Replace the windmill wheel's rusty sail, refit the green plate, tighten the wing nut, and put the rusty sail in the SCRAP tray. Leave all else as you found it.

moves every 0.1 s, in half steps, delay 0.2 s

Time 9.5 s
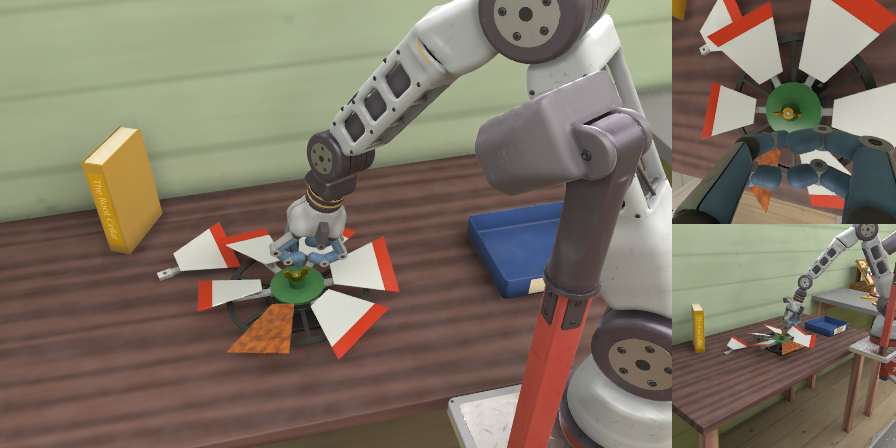C539 R478690455470595510593527524000t500500646i518511608m482511609r482489609e549560413

hold
hold
R500516500
R498534499
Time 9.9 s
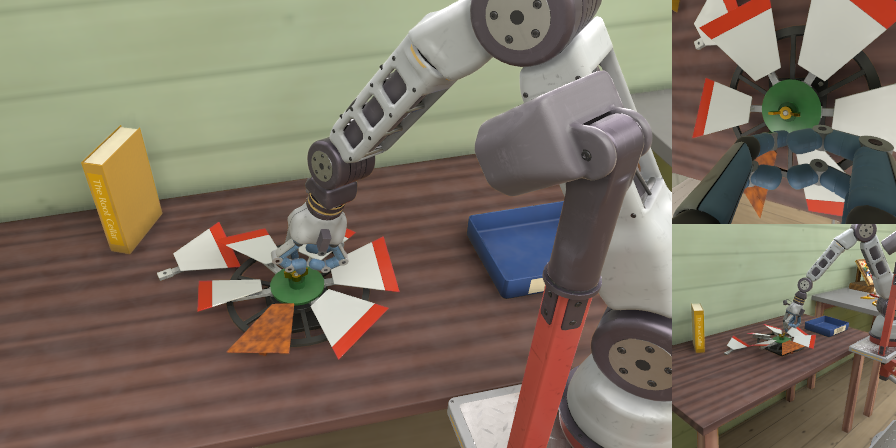C539 R478691455470595510593527525000t500500646i518511608m482511609r482489609e549561413

R498536499
R502526501
R510514507
R515506513
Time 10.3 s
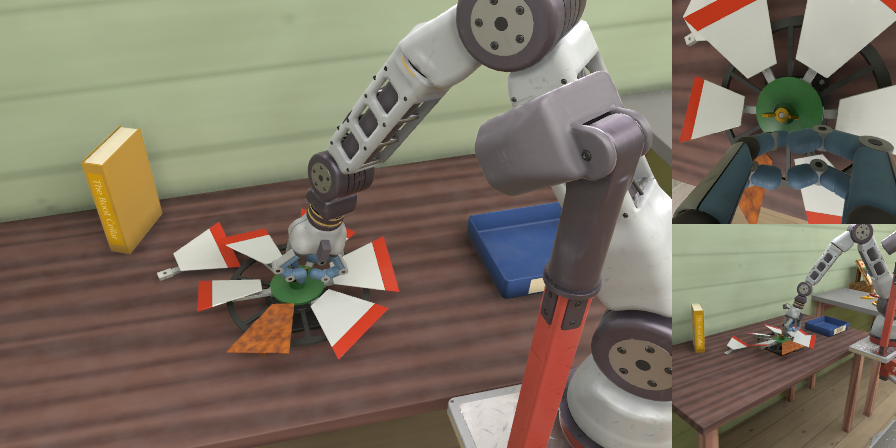C539 R478698455470595510593527525000t500500646i518511608m482511609r482489609e545564416

R513500519
R510500524
R505500528
R497500532
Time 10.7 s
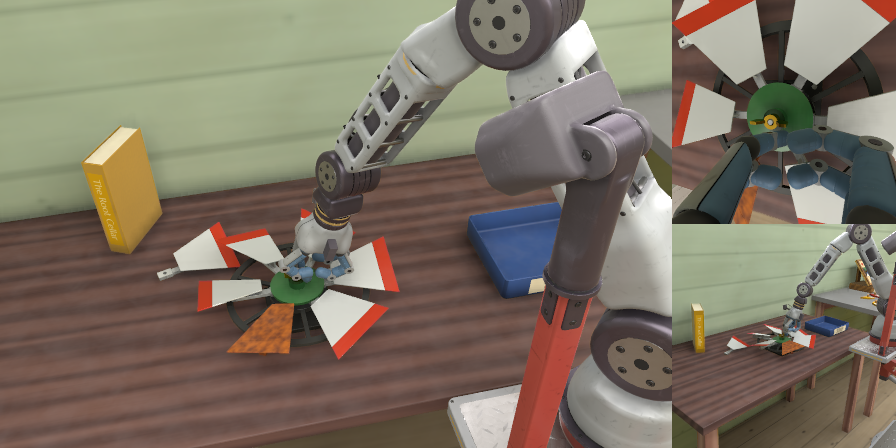C539 R481698459470595510593527524000t500500646i518511608m482511609r482489609e546564418

R480500535
R464500531
R453500511t501499501
R454500489
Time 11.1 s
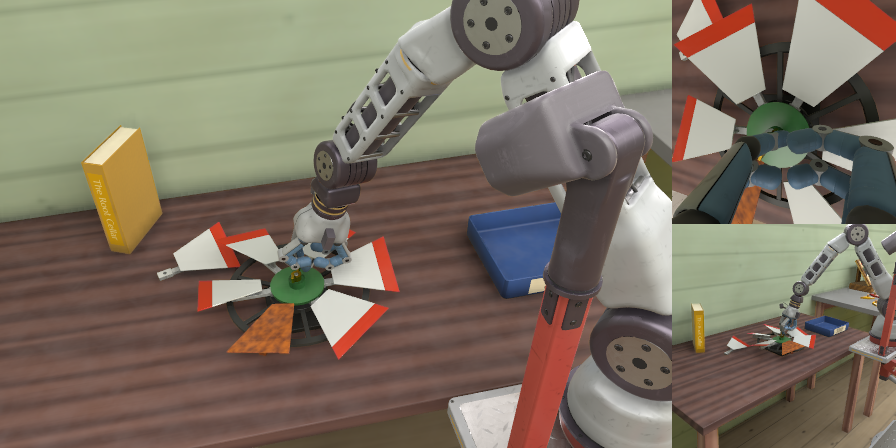C539 R477698466470595510593527524000t500502646i518511608m482511609r482489609e544567422

R465500470
R481500457t500497502
R504498452t499496502
R524500458
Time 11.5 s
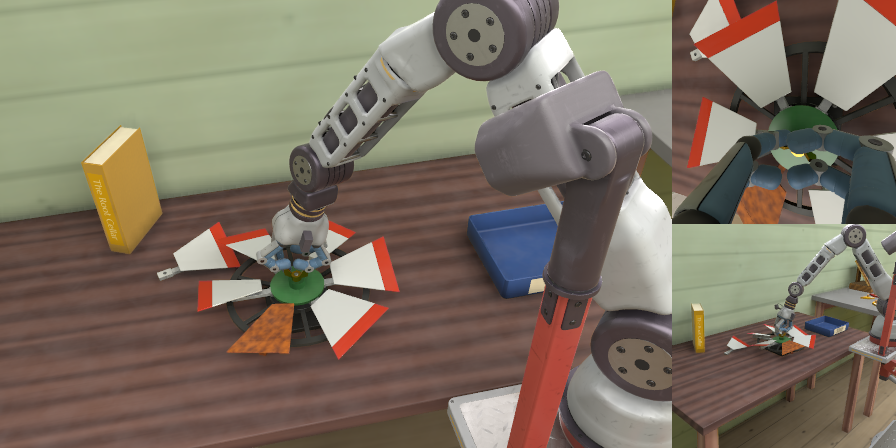C539 R470698460471595510593526524000t501502646i518511608m482511609r482489609e540568419

R541500477
R548500497t499500499
R542500520t499502499
R530500538t499503498
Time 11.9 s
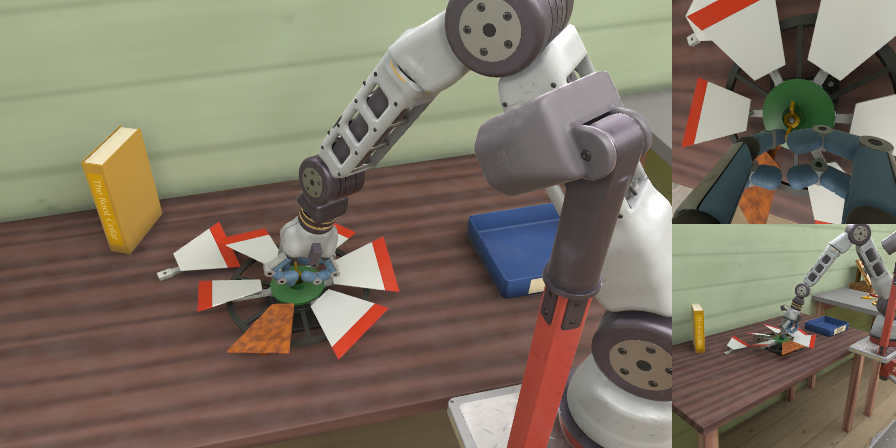C539 R477698455470595510593527525000t500496649i518511608m482511609r482489609e544564416

R508500547t500505498
R487500547
R466500535501500498500
R454500517t500503499
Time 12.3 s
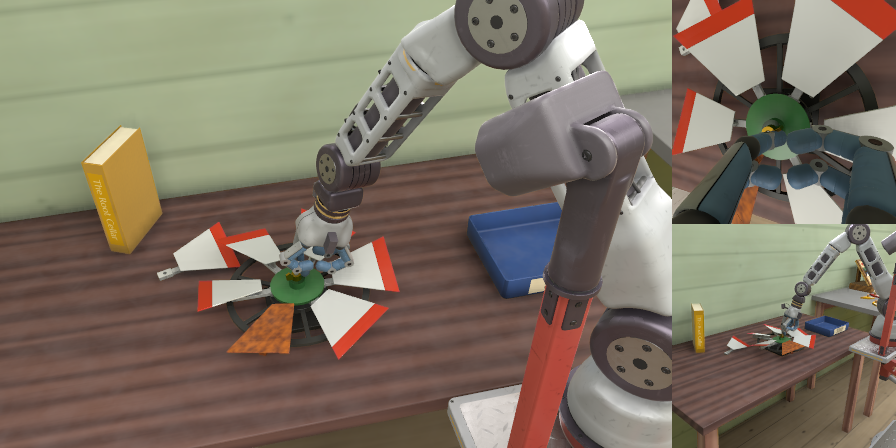C539 R479698464470595509593527525000t499499647i518511608m482511609r482489609e545565420

R454500489
R462500471t500499500
R479500456t501498501
R502500452
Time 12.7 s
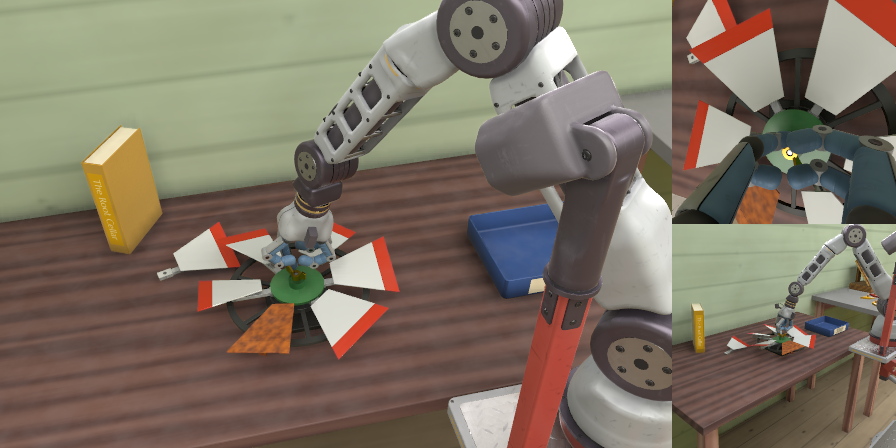C539 R470698463471595510593526525000t500505645i518511608m482511609r482489609e541568420

R526498460t500497501
R542500475t499497501
R546500498t499498500
R543500518
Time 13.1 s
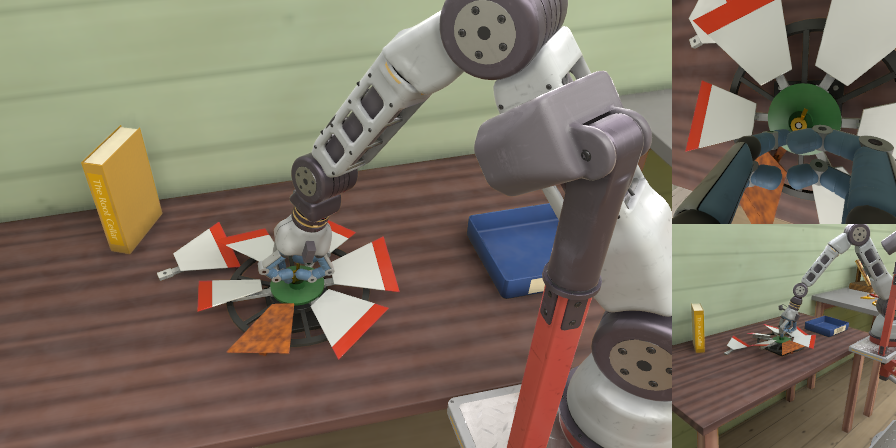C539 R474698455471595510593526525000t501499647i518511608m482511609r482489609e543565416

R530500538t499502499
R511500547
R486500544t500504499
R467500536
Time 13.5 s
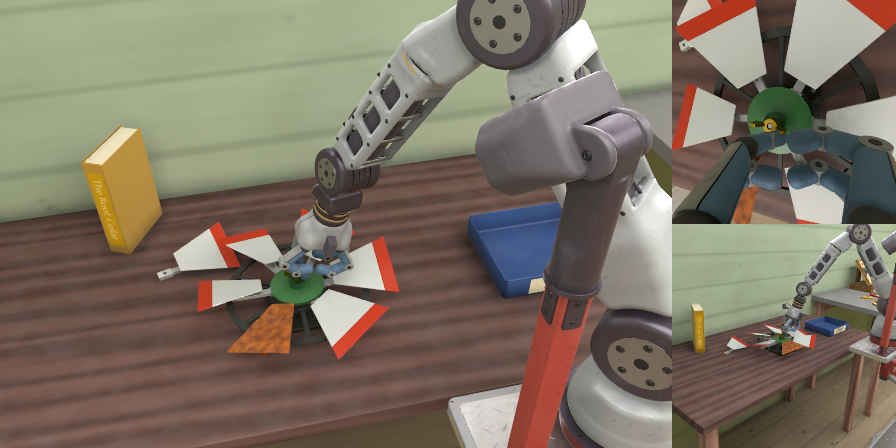C539 R481698461471595510593526525000t499497648i518511608m482511609r482489609e546564419

R454500517t501501500
R451500493
R462498471
R478500458t500497501
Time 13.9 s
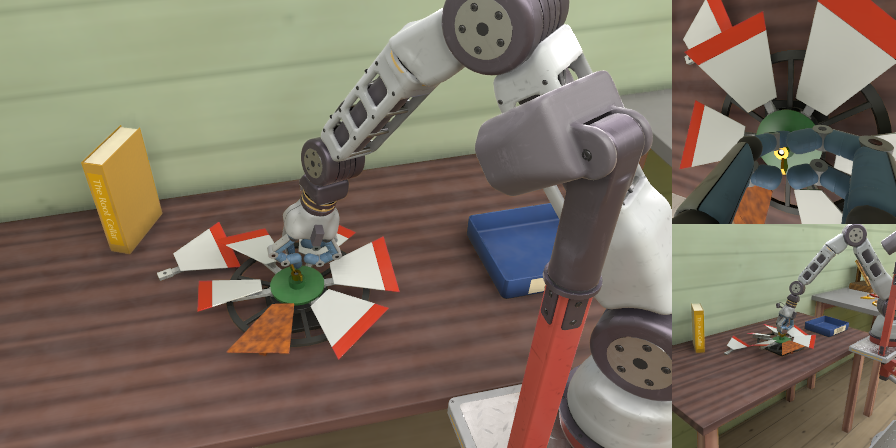C539 R472698465471595510593526525000t500503646i518511608m482511609r482489609e542568421

R503500453
R524500458t499496501
R539500476
R547500496
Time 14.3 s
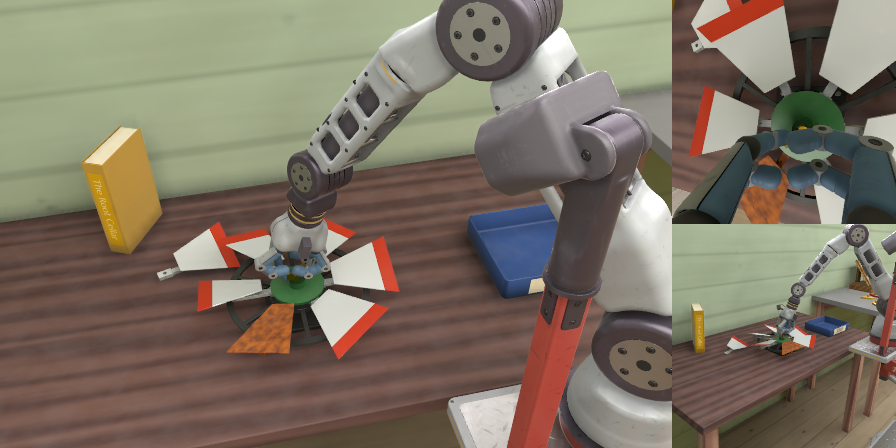C539 R472697456471595510593526525000t501499647i518511608m482511609r482489609e542565416

R543500518
R531500536t499503499
R508500547t500504498
R488498548t500506498
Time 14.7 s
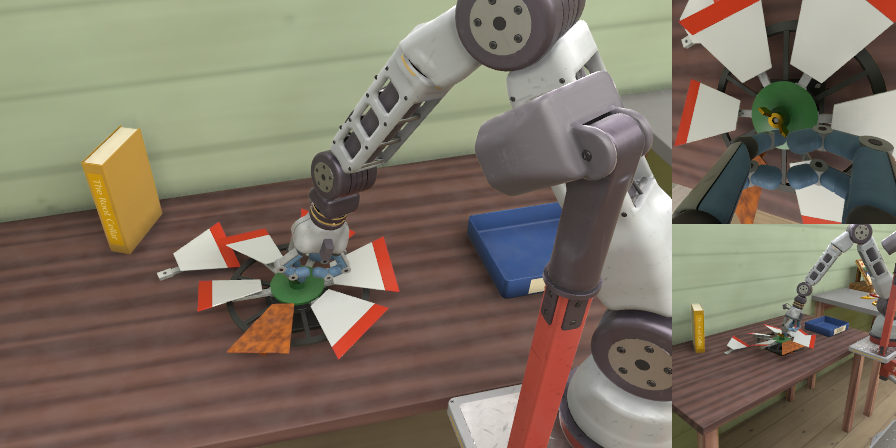C539 R480697459471595510593526525000t499496648i518511608m482511609r482489609e546564417

R469500534
R454500517t500503499
R451500493
R461500472t501499500
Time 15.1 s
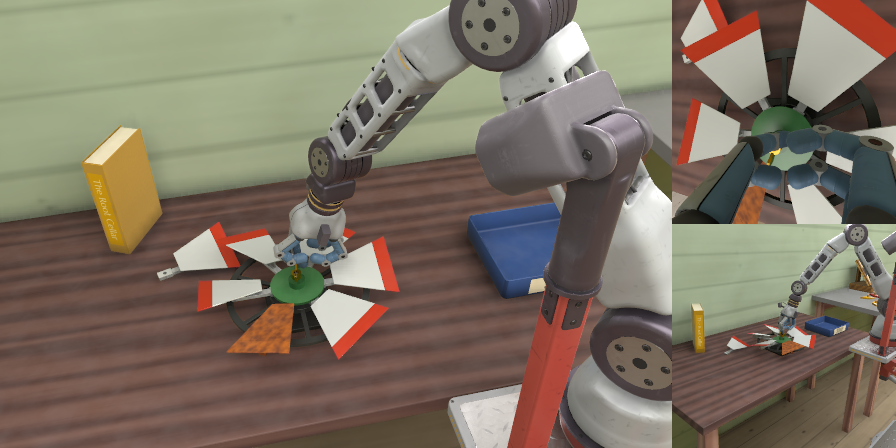C539 R475697466471595510593526525000t500504645i518511608m482511609r482489609e543567421

R479500456t501499501
R502500452t500497501
R524500458t499494503
R540500474t499495502
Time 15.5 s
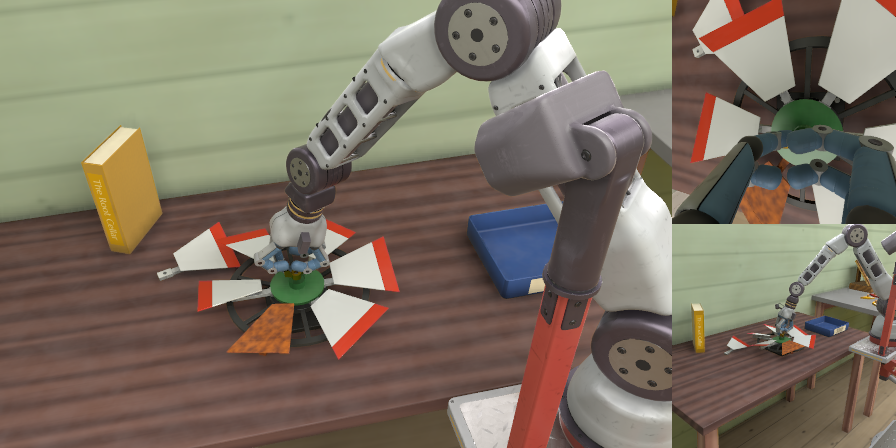C539 R470697458471595510593526525000t501504645i518511608m482511609r482489609e541566417

R547500496t499497501
R543500518t500499500
R528502537t500501500
R509500546
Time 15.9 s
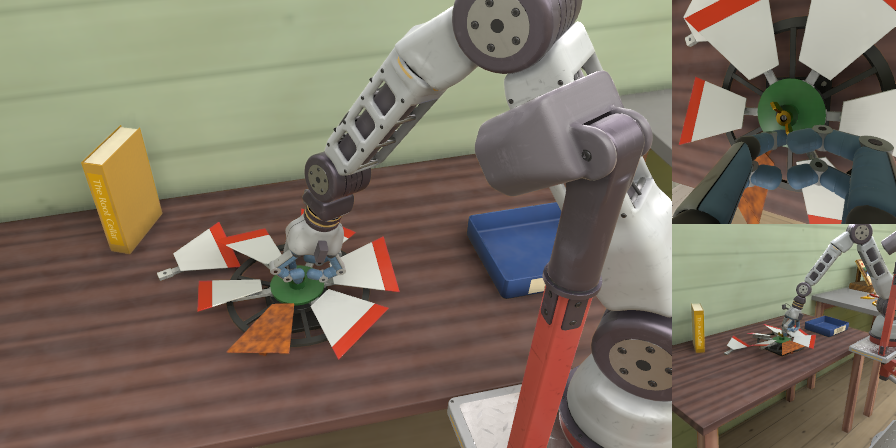C539 R479697457471595510593526525000t500499647i518511608m482511609r482489609e546563416

R488500545
R469500534
R456500513
R454500492
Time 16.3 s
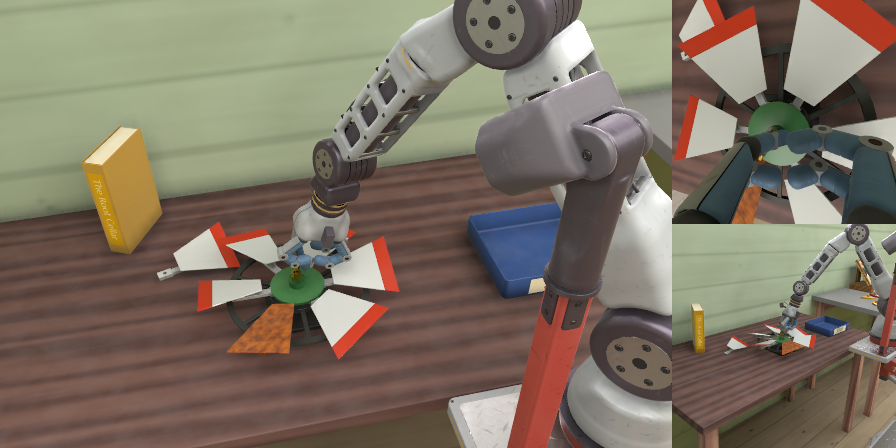C539 R477697466471595510593526525000t500500647i518511608m482511609r482489609e545566421

R464500472
R478500458
R503500453
R523500457
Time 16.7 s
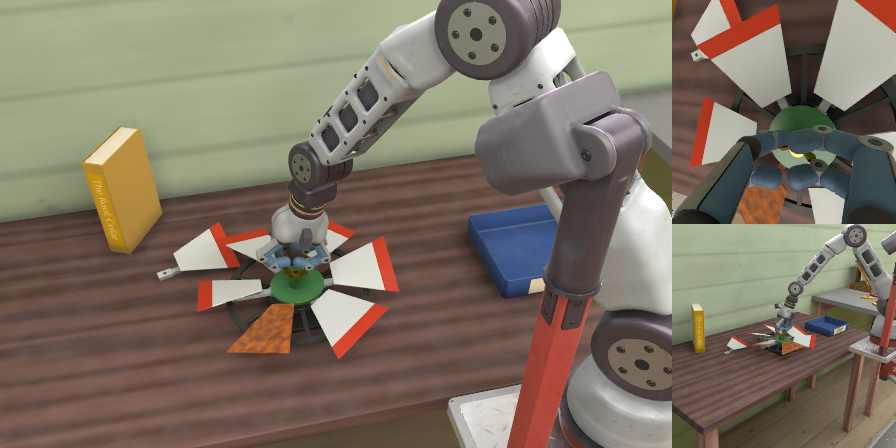C539 R470697461471595510593526525000t500500647i518511608m482511609r482489609e541567418

R533498474
R532500489
R518498498
R503492500
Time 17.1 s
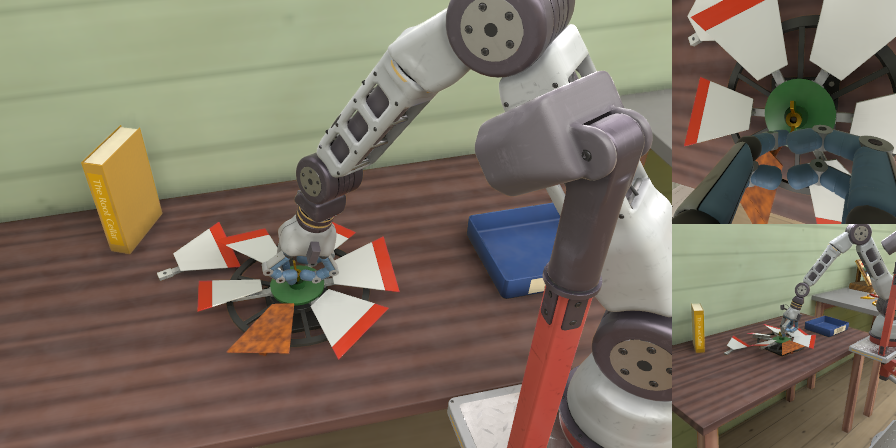C539 R476697455471595510593526525000t500500647i518511608m482511609r482489609e544564415

R496476502
R497460508
R496460527
R494472540
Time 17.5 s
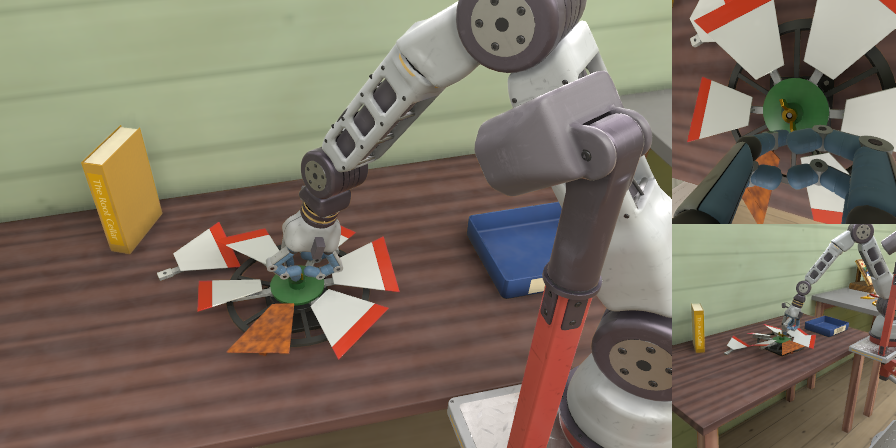C539 R476692455471595510593526525000t500500647i518511608m482511609r482489609e547562414

R495486528
hold
hold
hold
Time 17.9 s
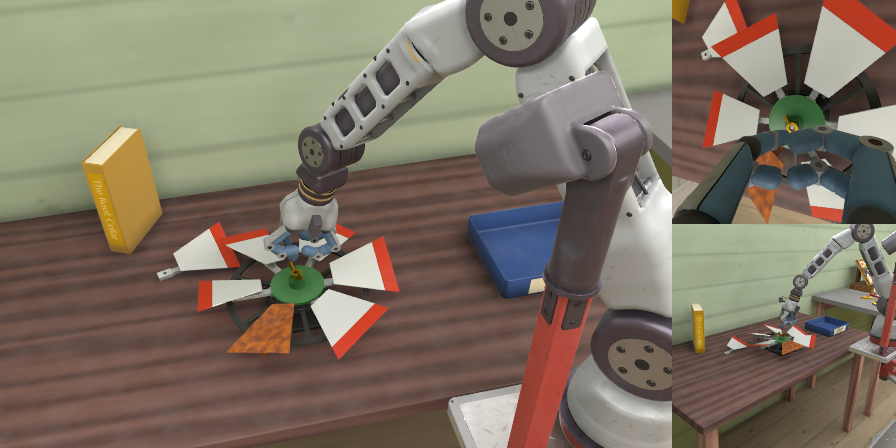C539 R475688460471595510593526525000t500500647i518511608m482511609r482489609e548562415

Rt501496501i500501504m500501504r500499504
Rt505478506i500509521m500510521r500490521
Rt510454507i500533537m500533537r500467537
Rt515438500i500549533m500550533r500450533
Rt511453495i500552516m500552516r500448516
Rt506470492i500533503
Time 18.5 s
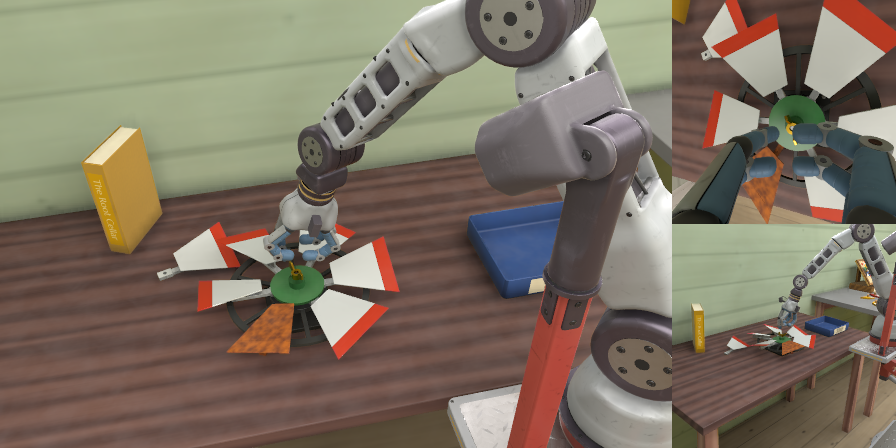C539 R475688460471595510593526525047t507467655i518530639m482530639r482470639e548562415

Rt504487495i500516498m500516498r500484498
Ri500505499m500505499r500495499
hold
R500500500504482498500t501504500i500496500m500496500r500504500
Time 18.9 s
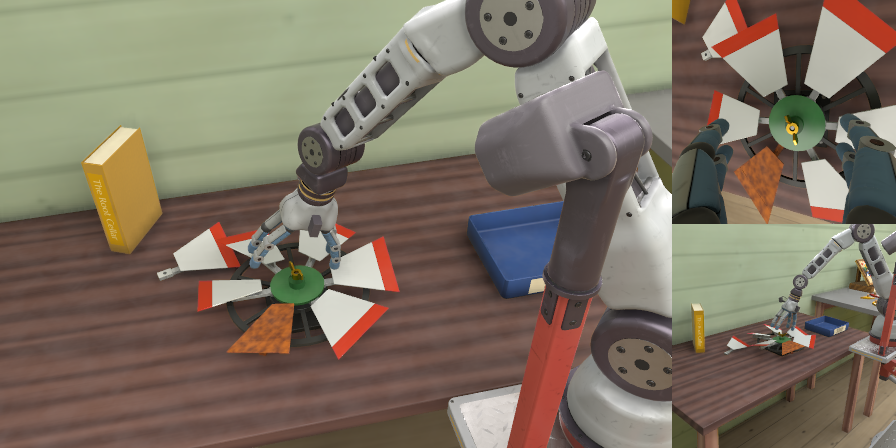C539 R475688460471595510593526525126t517427647i518573647m482573647r482427647e548562415

R500502500511450491500t500508500i500492500m500492500r500508500
R499506502516428487500t500510500i500490500m500490500r500510500
R499506502519422487500t500510500i500490500m500490500r500510500
R500504500519420487500t500508500i500490500m500490500r500510500
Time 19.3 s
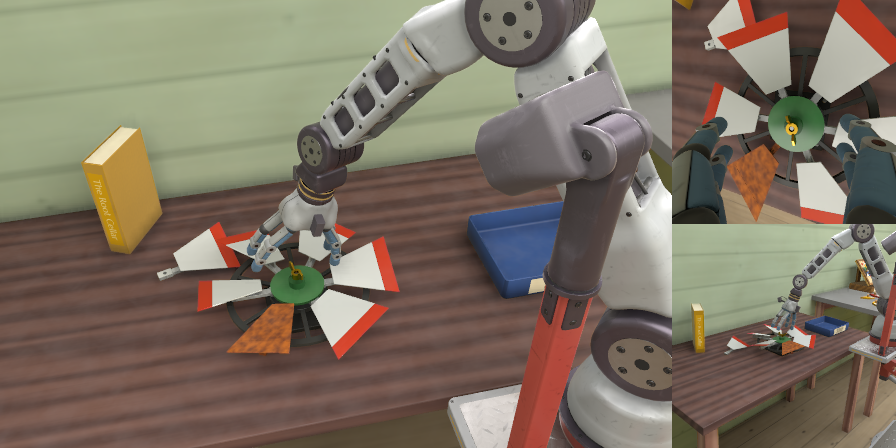C539 R475689460473596508585520548119t519432647i518567647m482568647r482432647e547563416

R500502500518420488500t500506500i500489500m500490500r500510500
R500502500515420489500t500505500i500489500m500489500r500511500
R500502500515420489500t500506500i500489500m500489500r500511500
R500504500515420489500t500507499i500489496m500489498r500511498
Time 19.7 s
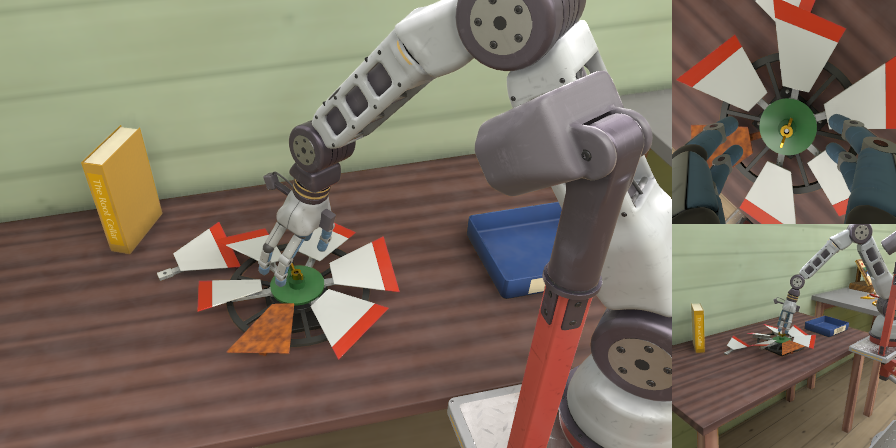C539 R475689461477597506543505590096t519442647i518555647m482555647r482445647e545564417

R500504500515420489500t500508500i500488492m500489494r500511494
R499502502512418489500t500508500i500489488m500489489r500511489
R499502502511418491500t500508497i500490487m500490486r500510486
R500504500511420491500t500509493i500490491m500490489r500510489
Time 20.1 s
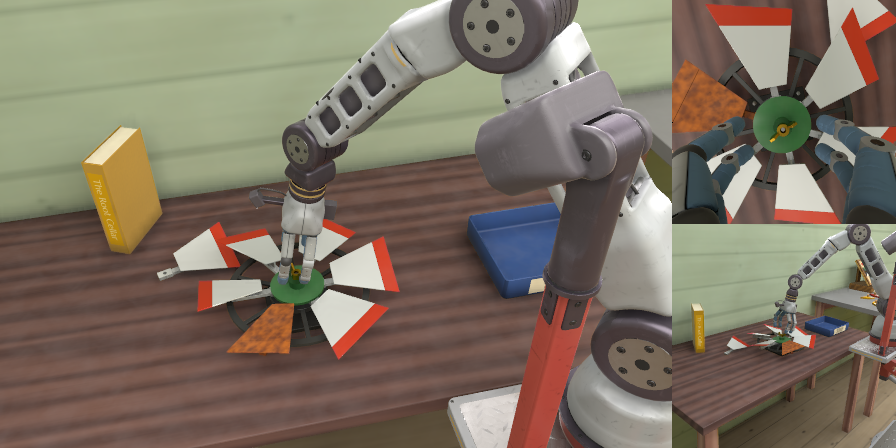C539 R475690461482598504483493598072t519451647i518539641m482541643r482459643e543565418

R498502499511420491500t500509490i500490496m500490494r500510494
R498502499510418490500t500509488i500490499m500490498r500510498
R500504500508418489500t500509491i500489500m500490500r500510500
R499504502507418490500t500509494i500490500m500489500r500511500
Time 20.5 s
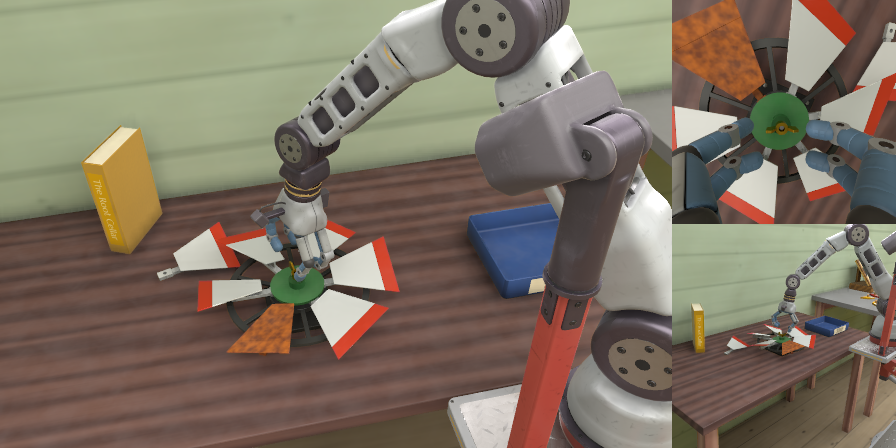C539 R475691461487599502429489569048t518463638i518527631m482528631r482472631e542567418

R499502502506418492500t500508498i500495500m500495500r500505500
R500504500506418492500t500508499i500496500m500495500r500505500
R500504500506418492500t500508500m500497500r500503500
R500504500504418491500t500506500
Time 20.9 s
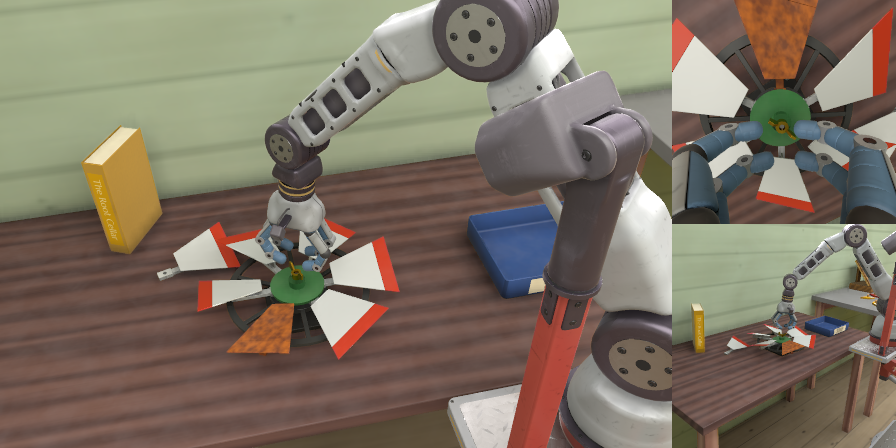C539 R475691461493600501401493514027t518474631i518517631m482518631r482482631e539568419

R500504500501418491500t500504500
R497508500500434493500t500505500
R500516500501460496500t500502499i500496498m500496498r500504498
R500524500501482498500t500505497i500490495m500490495r500510495
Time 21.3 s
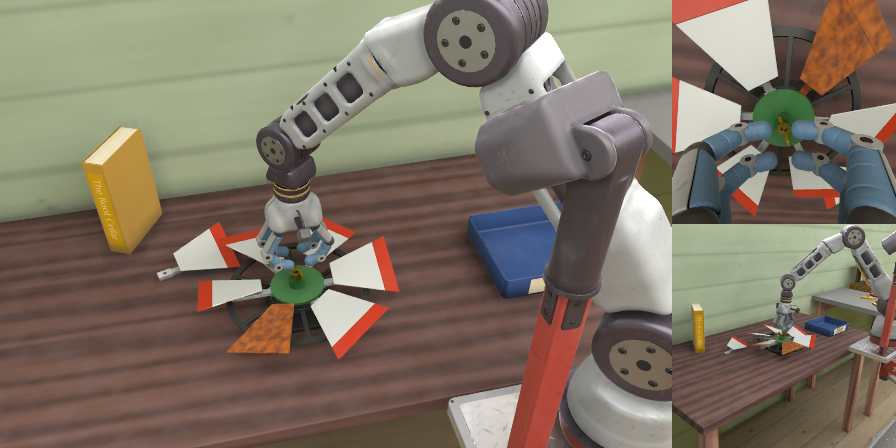C539 R475692461499600500411499455018t518482631i518515631m482515631r482485631e537570420

R500526500500494500500t500500499i500499500m500499500r500501500
R500526500t500501501i500503502m500504502r500496502
R500526500m500506503r500494503
R500518500t500500501
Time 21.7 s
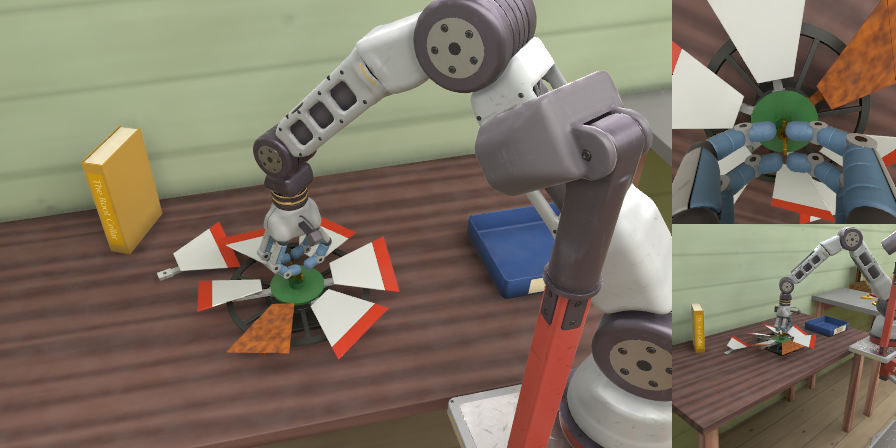C539 R475697461500600500418500443009t518485629i518510629m482510629r482490629e535573421

R500508500
Ri500501500
hold
hold
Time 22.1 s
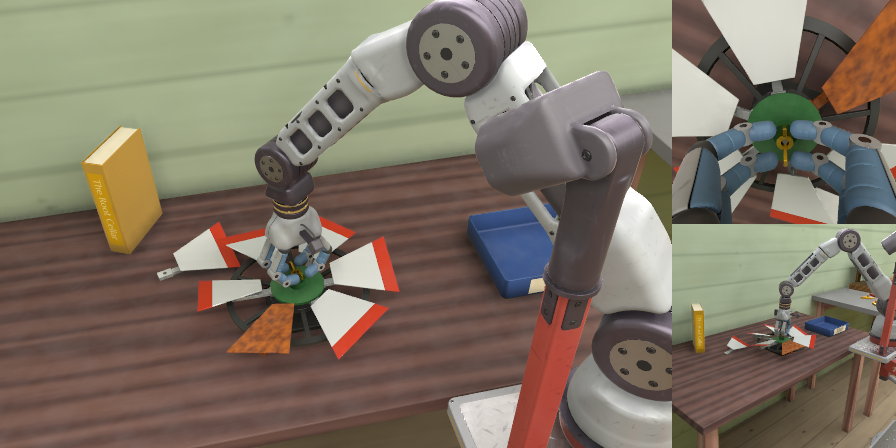C539 R475701461500600500417500444013t518485630i518514631m482515631r482485631e534574422

Rt500504500i500496500m500496500r500504500
Rt500505500i500495500m500495500r500505500
Rt500505500i500495500m500495500r500505500
Rt500504500i500495500m500495500r500505500
Rt500503500i500495500m500495500r500505500
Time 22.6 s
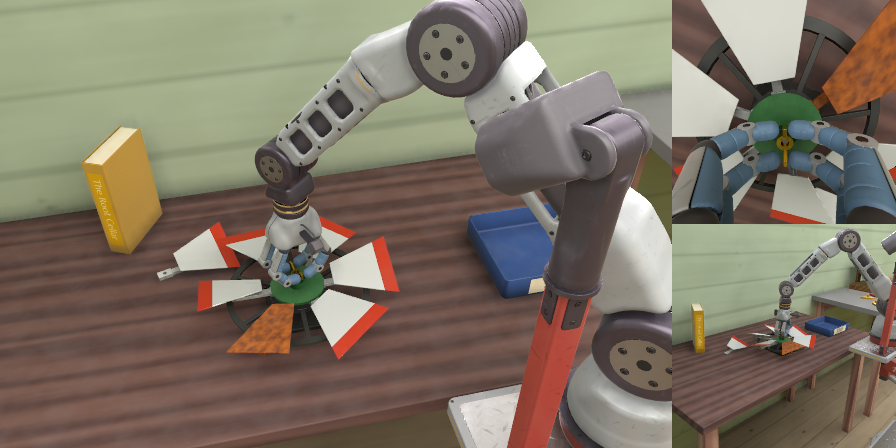C539 R475701461500600500417500444005t518489630i518511631m482511631r482489631e534574422

Rt500503500i500500499m500500499r500505500
Rt500499500i500498499m500498499r500501499
Rt500502498i500494496m500494496r500505496
Rt500504496i500489494m500489494r500508494
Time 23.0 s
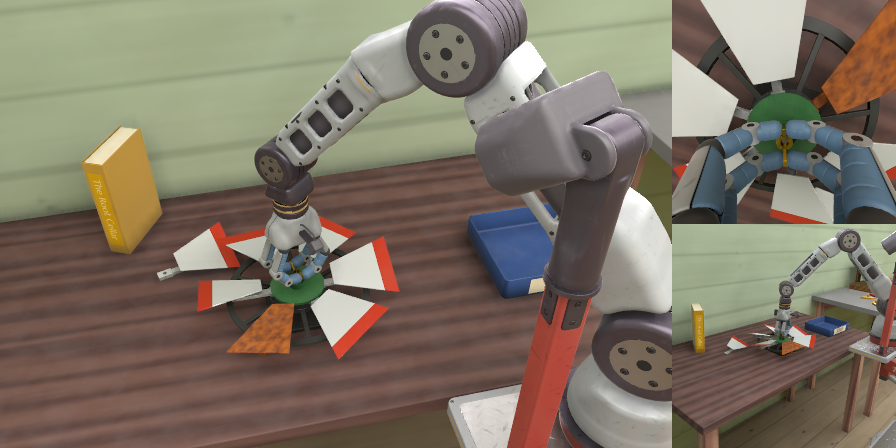C539 R475700461500600500417500444002t518492631i518510631m482510631r482493631e534574422

Rt500506495i500488493m500487492r500511493
R500498500t500506496m500488493
R500496500
R500490500i500490494
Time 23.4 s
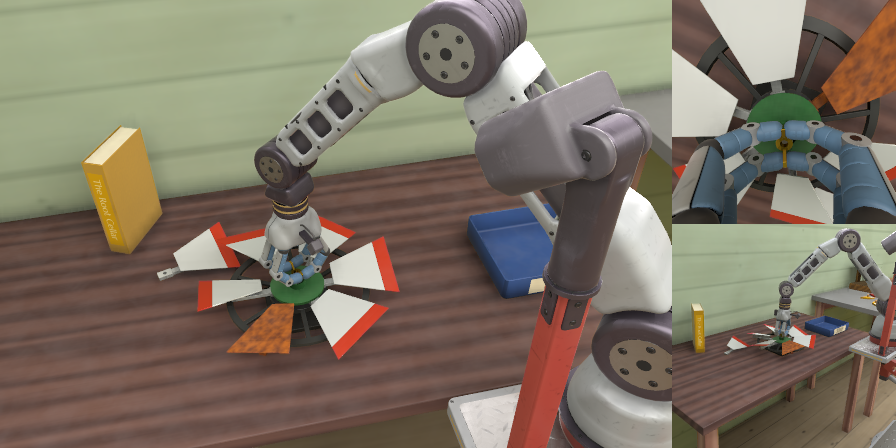C539 R475700461500600500417500444000t518492629i518508630m482508630r482493630e533574422

R500486500
R500480500
R500476500
R500474500
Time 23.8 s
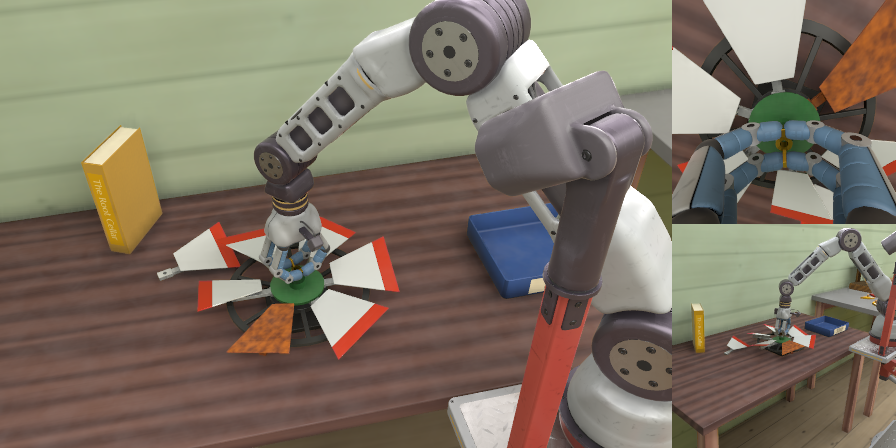C539 R475698461500600500417500444000t518492629i518507630m482508630r482493630e535572421

R500480500
R500488500
R500494500
hold
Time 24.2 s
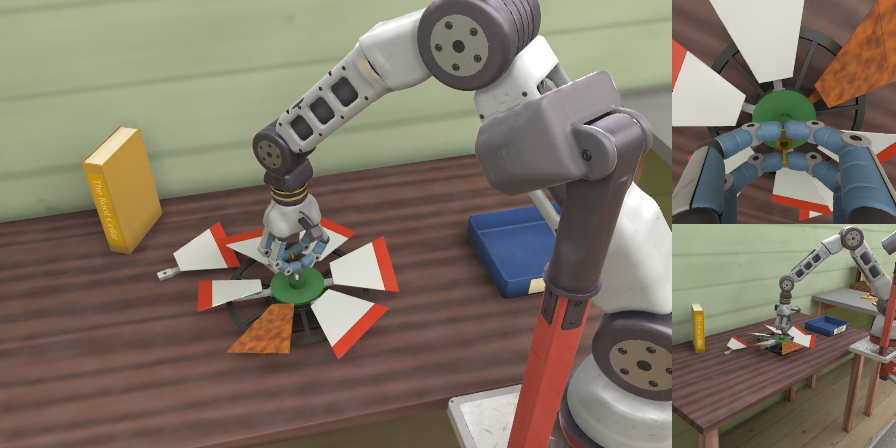C539 R475693461500600500417500444000t518492629i518507630m482508630r482493630e536571420

hold
hold
R472496488502494501500t500504498i500492496m500491495r500509495
R441492473502488501500t500503499i500494497m500492496r500507496
R419494463500484503500t500502499m500493497r500506497
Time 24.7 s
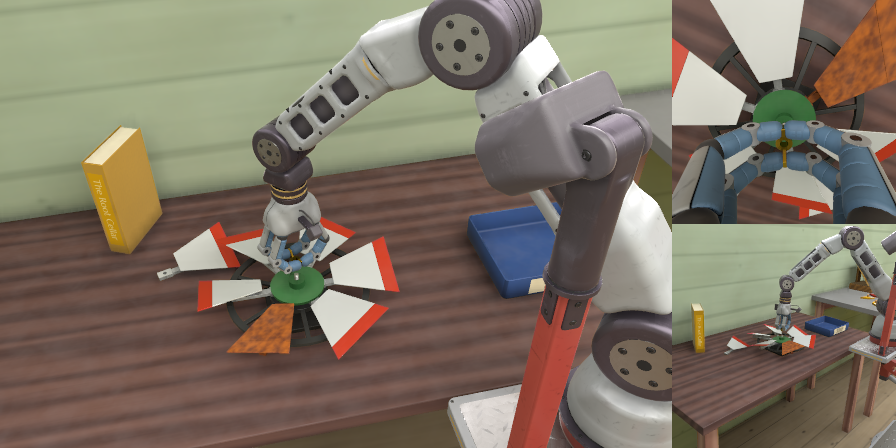C539 R474693460500600500418500443000t518492629i518507630m482508630r482493630e536571420

R408498460500482503500i500495498m500494497r500505497
R403500457502480501500t500502499i500496498m500495497r500505498
R402502455500480503500r500504498
R402504455502480504500t500501499i500497498m500496498
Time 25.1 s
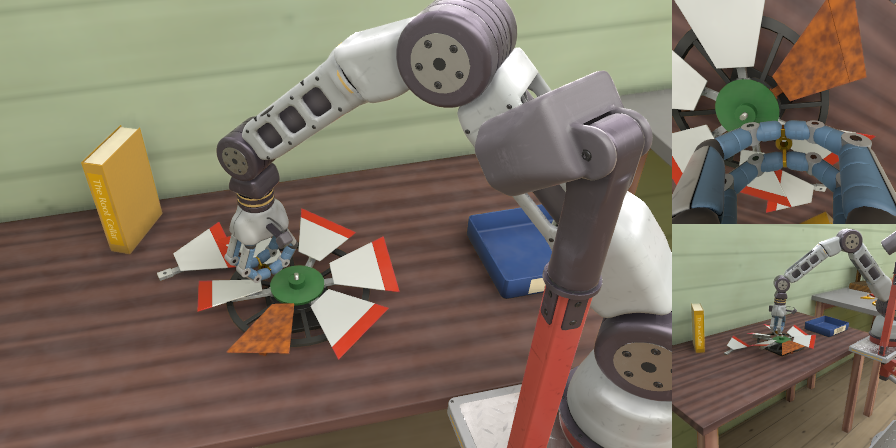C539 R456692452498600501425499433000t518492630i518508631m482508631r482492630e526577416

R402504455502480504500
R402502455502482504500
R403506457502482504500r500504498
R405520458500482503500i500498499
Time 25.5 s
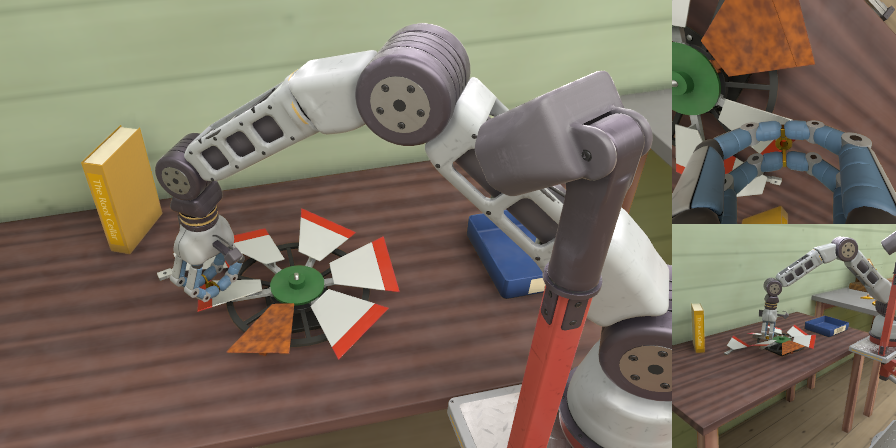C539 R434692442496600502436499423001t518491630i518508630m482508631r482492630e514587411

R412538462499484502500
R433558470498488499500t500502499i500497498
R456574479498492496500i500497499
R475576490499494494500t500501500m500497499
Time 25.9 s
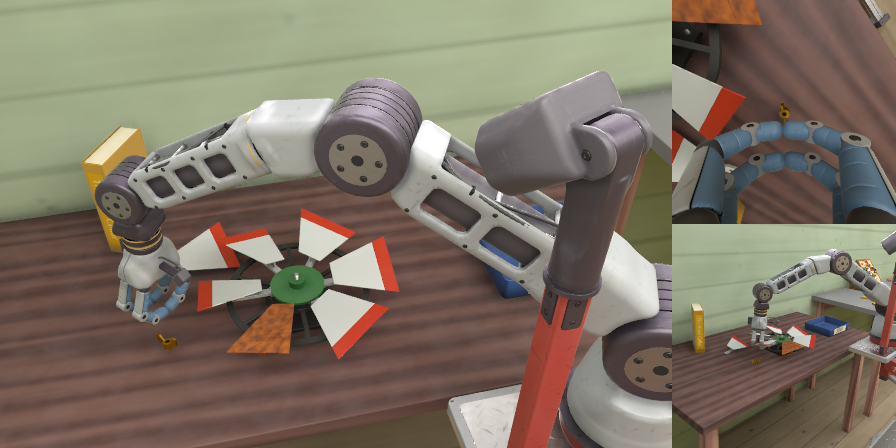C539 R415698434496600501447499415000t518492629i518506630m482507630r482494630e501604408

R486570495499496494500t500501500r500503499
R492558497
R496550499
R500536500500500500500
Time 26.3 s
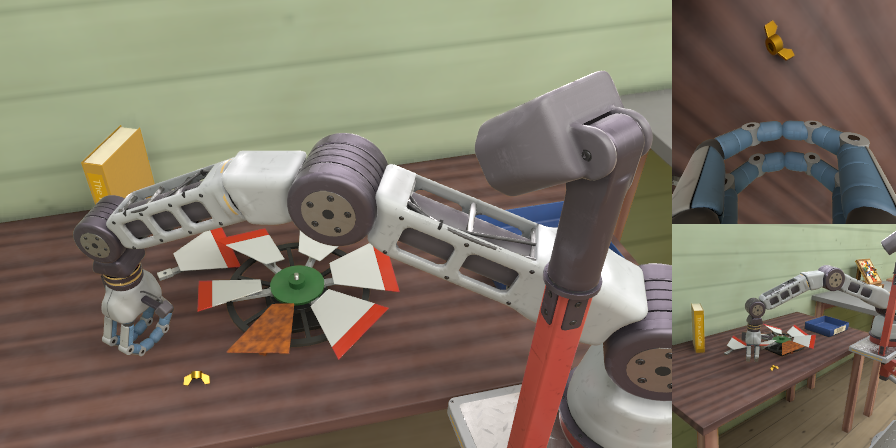C539 R410714431500600500450500413000t518492630i518505630m482507630r482494630e495619409

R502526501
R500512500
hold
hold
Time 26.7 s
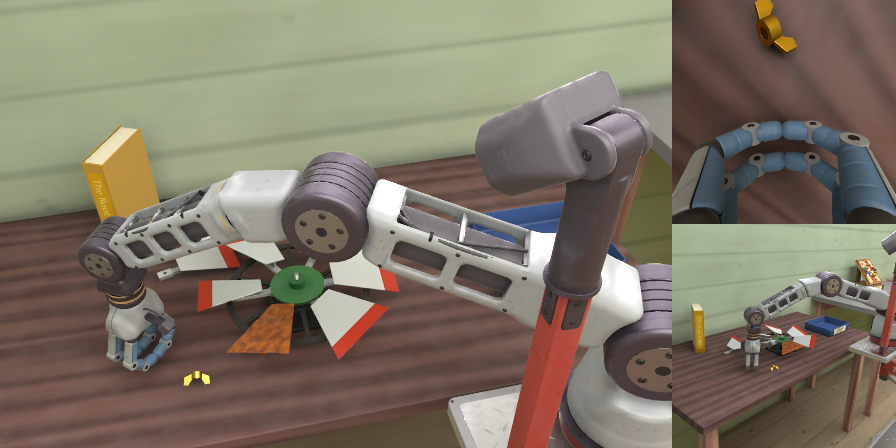C539 R410721431500600500450500413000t518492630i518505630m482507630r482494630e494622409

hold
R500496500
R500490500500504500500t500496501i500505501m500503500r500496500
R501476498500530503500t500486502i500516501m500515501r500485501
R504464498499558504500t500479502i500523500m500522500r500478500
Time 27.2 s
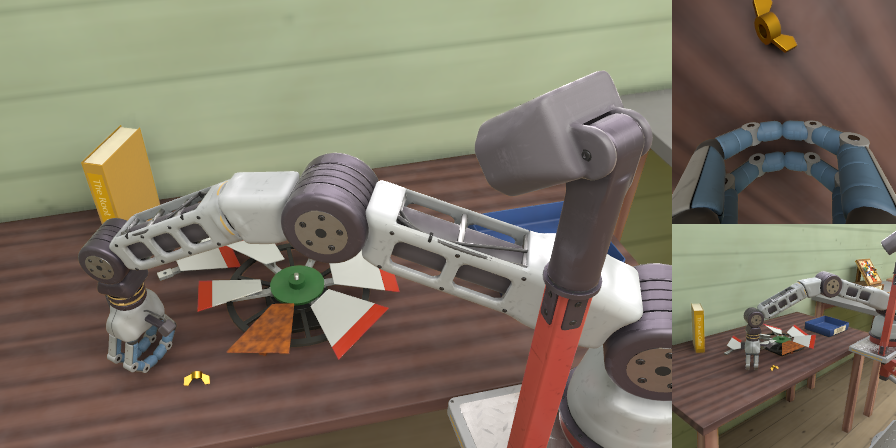C539 R410721431500600500450500414000t518492630i518506630m482507630r482494630e494622409

R509462494499574504500t500483500i500520500m500520500r500480500
R511470491498580503500i500512500r500488500
R512476486496580502500m500505500
R516484487497580500500
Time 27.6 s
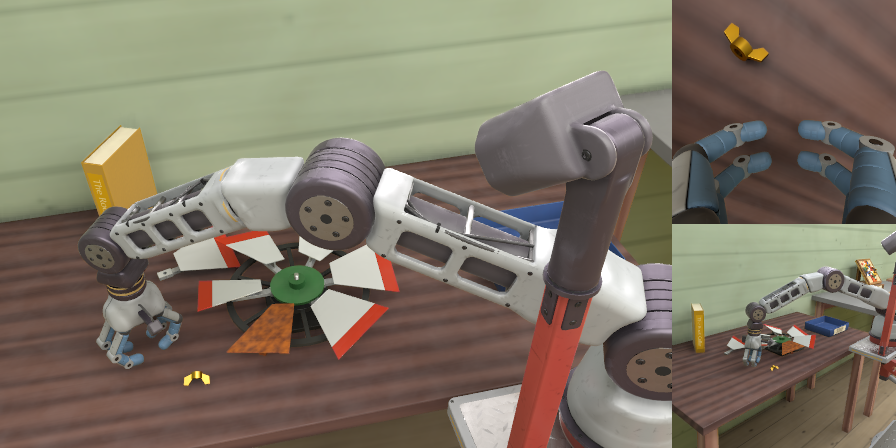C539 R411714430497600501417499444039t518472631i518527630m482527631r482473631e497613408

R520488482497582500500
R521490481497582500500
R525492478496582499500
R526492477497582498500
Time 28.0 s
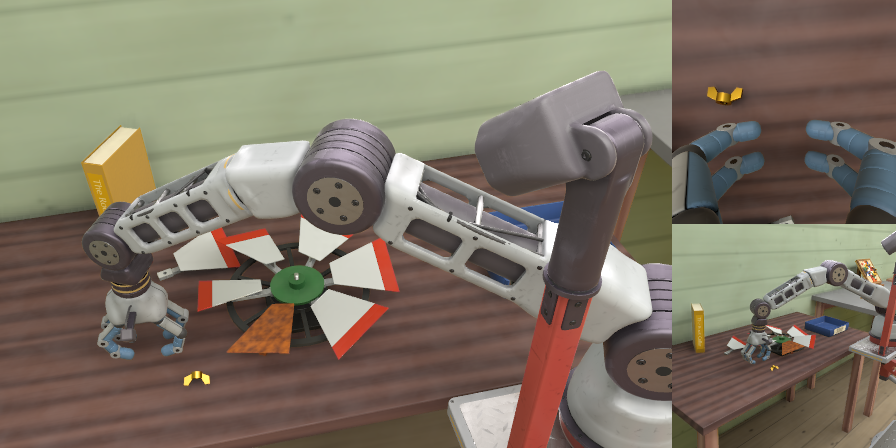C539 R415710427497600501400497502044t518470631i518530630m482530631r482470631e500606406

R527492475497580498500
R528494473498578499500
R530494472498572499500
R528492473497558498500
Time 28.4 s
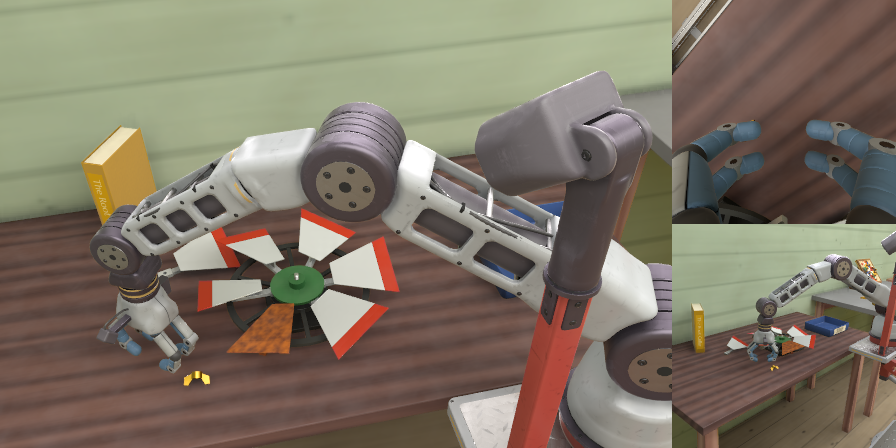C539 R420709422499600500419499559044t518470631i518530630m482530631r482470631e503600403

R518494485498532499500
hold
R500500500501502498500
hold
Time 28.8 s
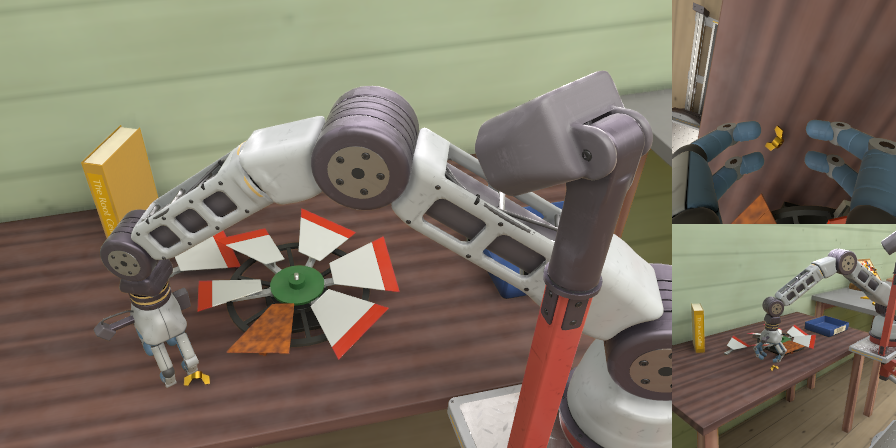C539 R425707417500600500444500583044t518470631i518530630m482530631r482470631e505596401

hold
R502512501498514499500t500503500i500498500m500498500r500502500
R505522503498528499500t500506500i500495500m500495500r500505500
R507526505499532502500
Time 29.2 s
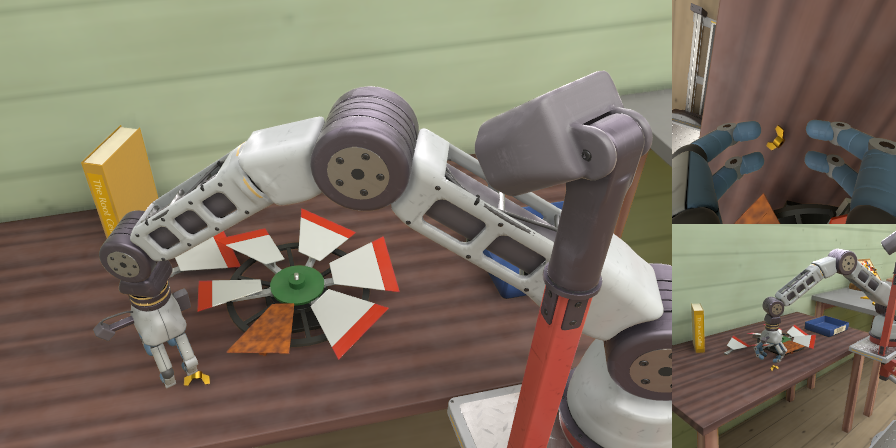C539 R425708418500600500446500584043t518470631i518530630m482530631r482470631e504596401

R508522503499532502500i500495500m500495500r500505500
R507524505500534500500t500499499i500497499m500497499r500503499
R507526505500532500500t500506496i500487494m500487494r500514494
R509532504500520500500t500499500i500499500m500499500r500501500
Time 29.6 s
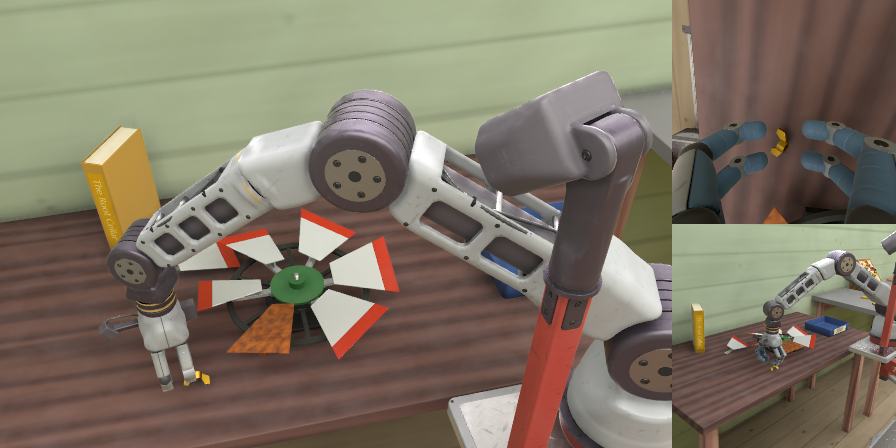C539 R427713418500600499468501595032t518476631i518524630m482524631r482476631e504598402

R512534504t500502500i500496499m500496499r500504499
R508530503t500498502i500505503m500505503r500494503
R503522502t500500501
R502514501
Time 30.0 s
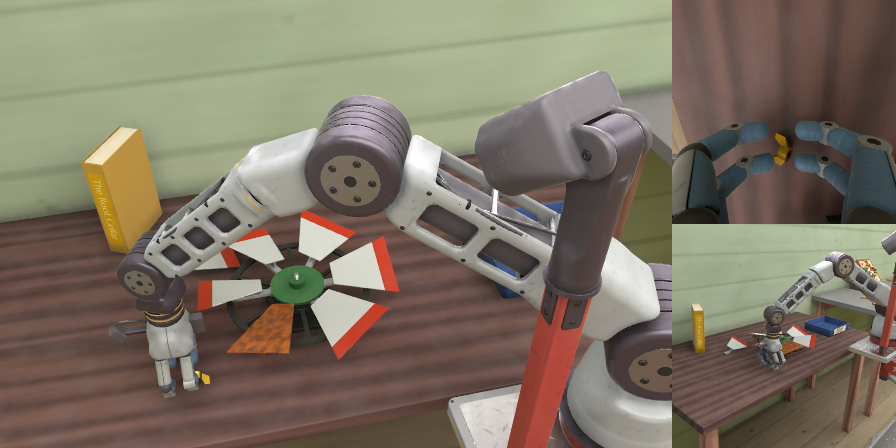C539 R429720419500600500480500598026t518477630i518519629m482519629r482481629e502600403

hold
hold
hold
Rt500505500i500497500m500497500r500503500
